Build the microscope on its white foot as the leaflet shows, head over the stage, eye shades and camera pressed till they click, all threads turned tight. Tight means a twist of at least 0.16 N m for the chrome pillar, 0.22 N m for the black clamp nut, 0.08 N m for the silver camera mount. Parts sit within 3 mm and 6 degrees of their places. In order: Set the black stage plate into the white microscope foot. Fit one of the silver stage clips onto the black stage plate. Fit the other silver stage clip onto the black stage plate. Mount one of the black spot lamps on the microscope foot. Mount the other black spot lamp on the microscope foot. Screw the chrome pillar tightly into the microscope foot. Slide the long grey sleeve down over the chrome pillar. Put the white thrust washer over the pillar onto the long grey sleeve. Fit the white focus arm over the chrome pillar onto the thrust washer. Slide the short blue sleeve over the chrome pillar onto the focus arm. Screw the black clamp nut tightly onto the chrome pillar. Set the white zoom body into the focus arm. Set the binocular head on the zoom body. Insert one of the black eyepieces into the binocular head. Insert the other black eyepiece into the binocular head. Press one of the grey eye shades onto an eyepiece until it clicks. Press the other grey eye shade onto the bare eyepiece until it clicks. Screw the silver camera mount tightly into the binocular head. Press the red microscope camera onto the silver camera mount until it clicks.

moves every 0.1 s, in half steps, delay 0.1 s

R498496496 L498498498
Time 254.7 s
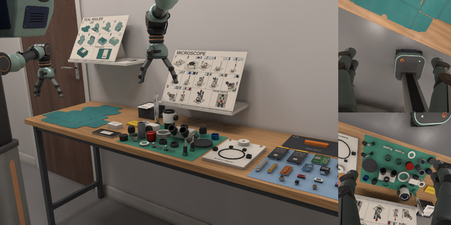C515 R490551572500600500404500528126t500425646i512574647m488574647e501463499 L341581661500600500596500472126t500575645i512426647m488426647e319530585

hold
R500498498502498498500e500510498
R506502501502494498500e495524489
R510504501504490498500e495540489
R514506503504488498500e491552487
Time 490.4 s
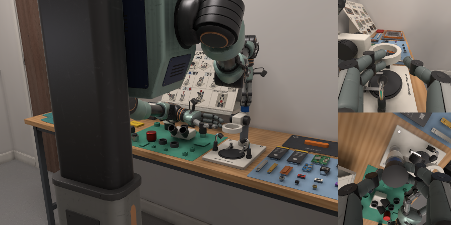C515 R580577575500600500491500400033t500474645i512523646m488524646e551534502 L548595554581511442442500419030t500524645i512477646m488477647e458561526

R498496496500448500500t500497500i500504500m500504500
R498496496500424500500t500496500i500506500m500504500
R498498498500410500500t500496500
R498500496500408500500m500502500 Lm500497501
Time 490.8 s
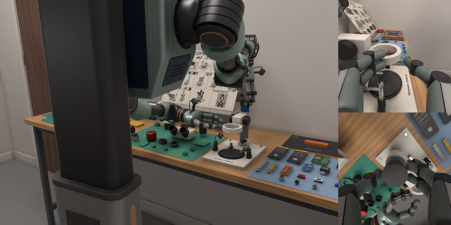C515 R580576575500600500533500406041t500470645i512528646m488528646e551535502 L548595554581511442442500419030t500524645i512477646m488477647e458561526

R500498496500408498500t500499500
R500498496500408498500
R498498498500406500500
R498498498500412500500
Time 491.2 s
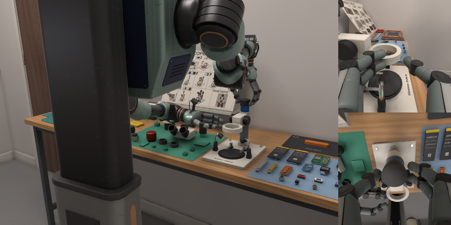C515 R580576575501600500585500447045t500468645i512530646m488530646e551535502 L548595554581511442442500419030t500524645i512477646m488477647e458561526

R498498496500444500500
R498498496
hold
R500498498500500500500
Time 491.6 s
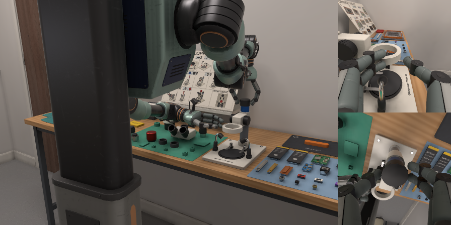C515 R580576575500600500597500478045t500468645i512530646m488530646e551535502 L548595554581511442442500419030t500524645i512477646m488477647e458561526

Lm500497500
hold
Rt500504500i500496500m500496500
R498496498500504500500m500495500
R498496498500508500500t500505500i500496500
R498498498500512500500t500504500i500496500m500495500
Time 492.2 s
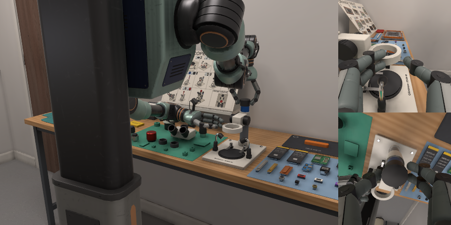C515 R580576575500600500597500477040t500471645i512528646m488527646e551535502 L548595554581511442442500419030t500524645i512477646m488476646e458561526

R498498498500522500500t500499500i500496500m500495500 Lm500498501
R500498498500556500500t500499500i500496500m500501500
R500498498500588500500t500504499i500498500m500498499
R498498498502604500500t500514497i500493498m500491498
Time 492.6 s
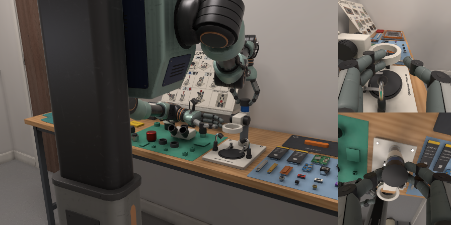C515 R580576575500600500590500456036t500471645i512525646m488524647e551535502 L548595554581511442442500419030t500524645i512477646m488476646e458561526

R498496498502600500500t500521493i500487496m500485496
R500496498500564500500t500515495i500489496m500488496 Lm500498501
R498496496500526500500t500515495m500485496
Rt500517494i500489496m500484495
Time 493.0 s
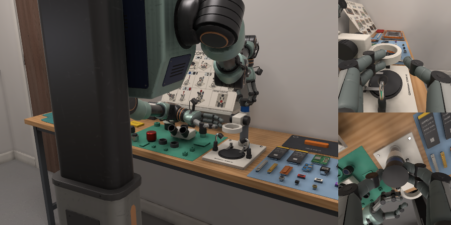C515 R580577576500600500546500411031t500476645i512522646m488524646e551534502 L548595554581511442442500419030t500524645i512477646m488477646e458561526

Rt500519493i500487496m500482494
R498494496500506500500
R498494498500524500500
R498494498502548500500
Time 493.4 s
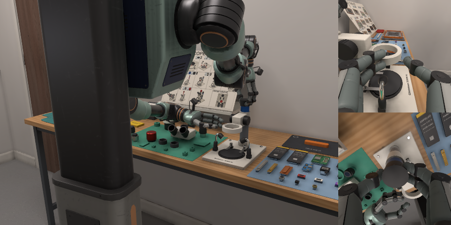C515 R580577575501600500544499410030t500476645i512522646m488524646e551535502 L548595554581511442442500419030t500524645i512477646m488477647e458561526

R498494496502578500500
R498494496502592500500
R498494498502566500500
R494494497502530502500i500491497
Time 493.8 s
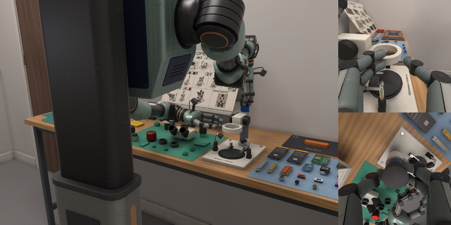C515 R581577575501600499498499400030t500476645i512520645m488524646e551534502 L548595554581511442442500419030t500524645i512477646m488477646e458561526

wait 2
Rt500515495i500493498m500486496
Rt500505499i500498500m500495499
Rt500499500i500501500m500501500
Rt500498500i500502500m500502500
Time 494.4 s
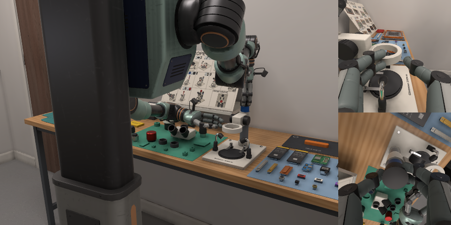C515 R581577575500600499487499401030t500475645i512520646m488525646e551534502 L548595554581511442442500419030t500524645i512477646m488477646e458561526

Rt500497500i500504500m500503500
Rt500496500i500504500m500504500
Rt500490500i500513500m500509500
Rt500490500i500514500m500507500
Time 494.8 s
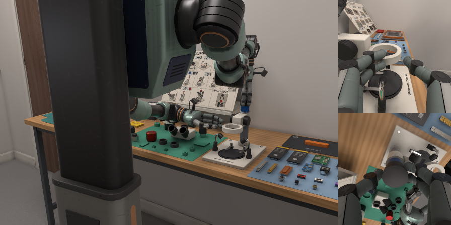C515 R580576575500600500485500401038t500471645i512525646m488528647e551534502 L548595554581511442442500419030t500524645i512477646m488477647e458561526

Rt500494500
Ri500504500
Rm500501500
Rm500501500
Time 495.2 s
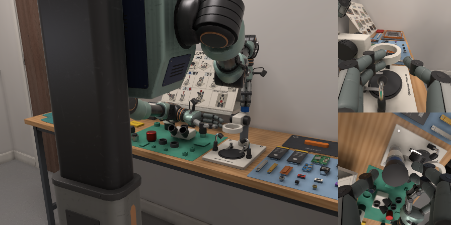C515 R580576575500600500485500401056t500463645i512537646m488535646e551534503 L548595554581511442442500419030t500524645i512477646m488477647e458561526

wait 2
R502474498t500492500i500508500m500509500 L483496508
R504452498500494500500 L464494519
R510452501500474498500 L440496520m500501500
R512470499500454498500 L423498509502500502500
